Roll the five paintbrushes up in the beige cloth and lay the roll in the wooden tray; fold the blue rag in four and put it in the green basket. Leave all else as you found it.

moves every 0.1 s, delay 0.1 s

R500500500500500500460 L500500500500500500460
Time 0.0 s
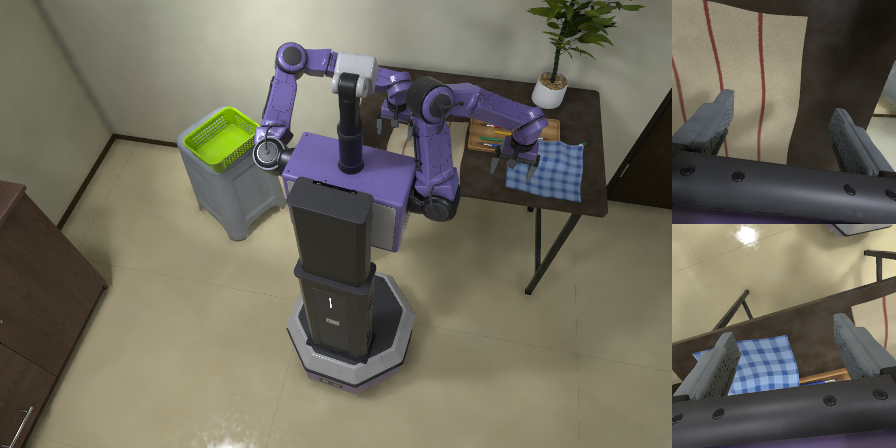C557 R625811486500600500405500533094e553717468 L543831546500600500405500532094e462754549

R498501504500498500460 L498501499500496500460
R494503511500494500460 L496502498500490500460
R487507526500486500473 L490505495500479500465
R480512542500477500500 L484508493500466500500
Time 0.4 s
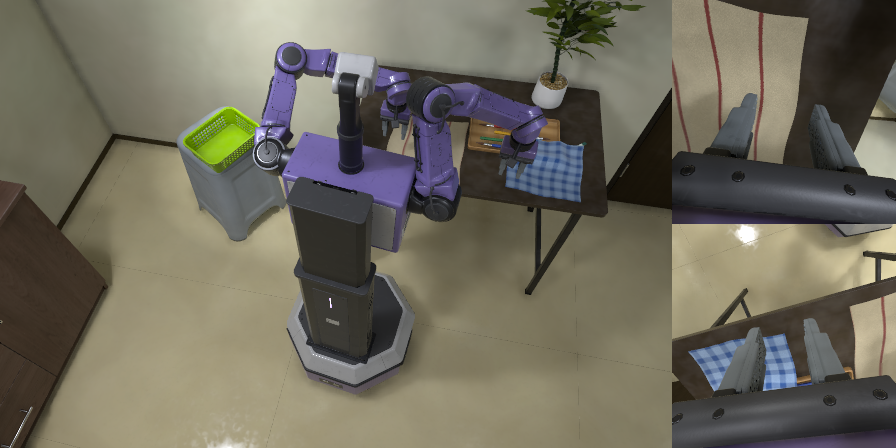C557 R625812488500600500404500529028e553717468 L542831546500600500404500527039e462754550

R472516554500469500500 L479511490500454500500
R467519561500464500500e508506521 L476513489501447500500
R461521558501458500500e506506520 L475513488501444500500
R454524550501453500500e506505515 L474513487501442499500
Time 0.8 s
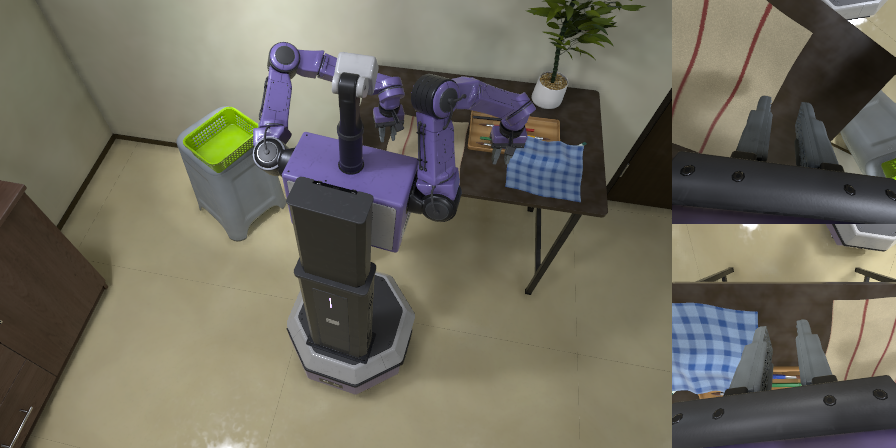C557 R621817506500600499400500497027e557718472 L536834545500600501402500479027e456754551

R448526540501448500500e513500507 L474513487501442499500
R443527532502444500500e514499505 L474513487500441499500
R440527528502442501500e513500507 L474513487500442500500
R439527527502441501500e508503511 L475513488500442500500
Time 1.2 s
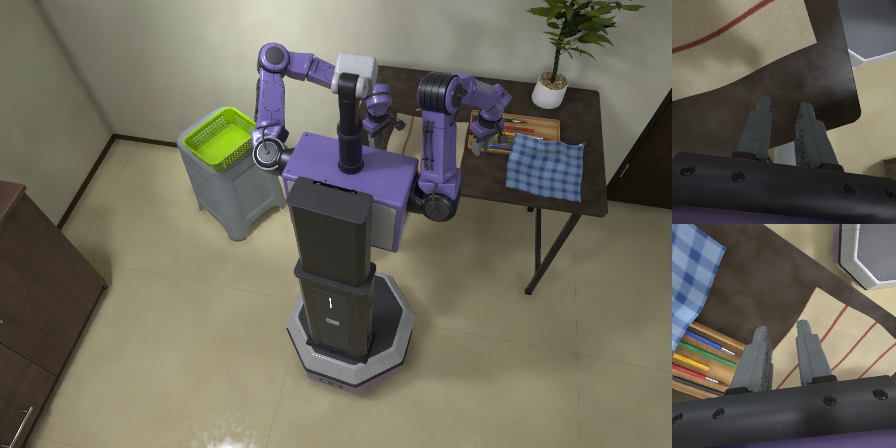C557 R609825522501600499417500444027e560719476 L527839543501600502434502425027e449755551

R438527527502440501500e506507516 L474513488500443500500
R438528526501440500500 L475513488500444500500
R438528526502442500500 L478511489501452500500
R440527525501446500500 L484509491501463500500
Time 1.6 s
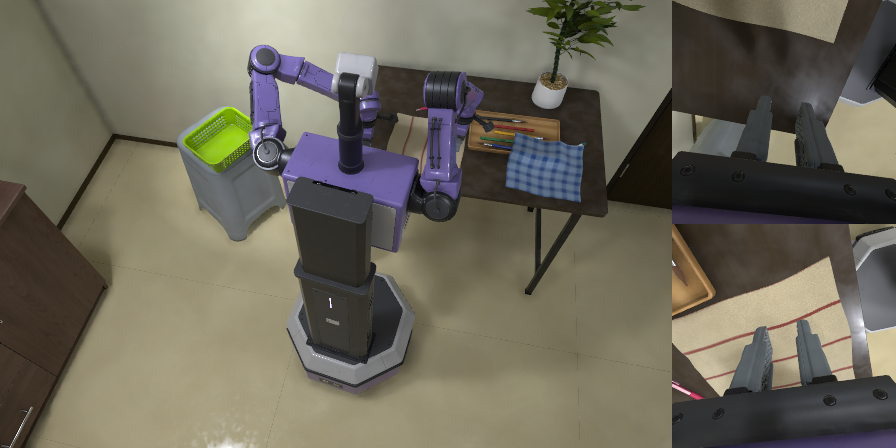C557 R592834535500600501468501405027e563721480 L518843541500600502490502400027e441757552

R443525523501457501500 L490506495500476500500
R448523521501470501500
R457518517501483501500e495515520
R468513513
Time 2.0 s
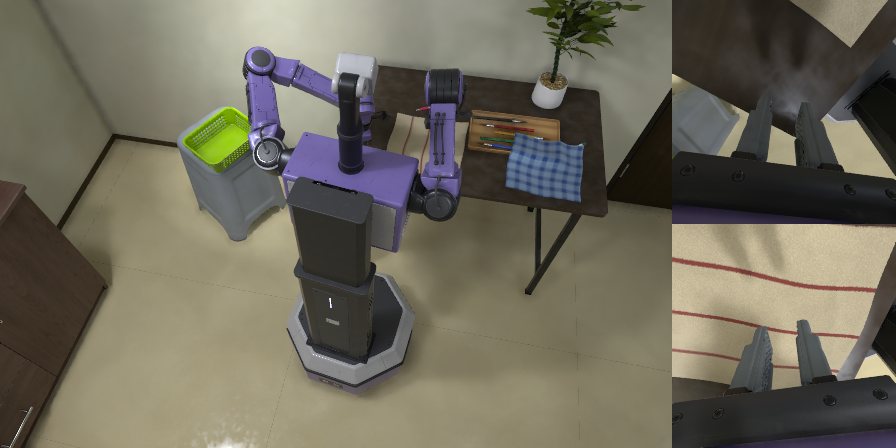C557 R577842547500600501513501401027e565726488 L514845540500600502518502402027e437759552

R481508508
R490504504501499500500
hold
hold
